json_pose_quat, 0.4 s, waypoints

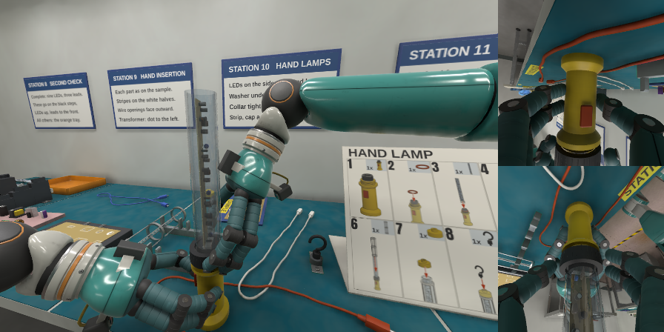R 434 51 120, -22 47 -86, -91 -41 1, 60, tips 0 -39 145, 12 38 146, -12 38 147. L 430 62 52, 29 -85 -44, 95 32 0, 32, tips 0 24 145, 12 -24 146, -12 -24 146. Base. Camera 201 -1 284, 98 -1 -20, -1 -100 0
{"right": {"position": [0.434, 0.051, 0.120], "rotation": [0.141, -0.810, 0.523, 0.226], "gripper": 0.060, "thumb": [0.000, -0.039, 0.145], "index": [0.012, 0.038, 0.146], "middle": [-0.012, 0.038, 0.147]}, "left": {"position": [0.430, 0.062, 0.052], "rotation": [0.429, 0.494, 0.691, -0.308], "gripper": 0.032, "thumb": [0.000, 0.024, 0.145], "index": [0.012, -0.024, 0.146], "middle": [-0.012, -0.024, 0.146]}, "base": [0.000, 0.000, 0.000]}

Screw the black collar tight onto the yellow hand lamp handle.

{"right": {"rotation": [0.109, -0.875, 0.404, 0.242], "gripper": 0.061, "middle": [-0.012, 0.039, 0.147]}, "left": {"gripper": 0.017, "thumb": [0.000, -0.007, 0.130], "index": [0.012, 0.002, 0.135], "middle": [-0.012, 0.002, 0.135]}}
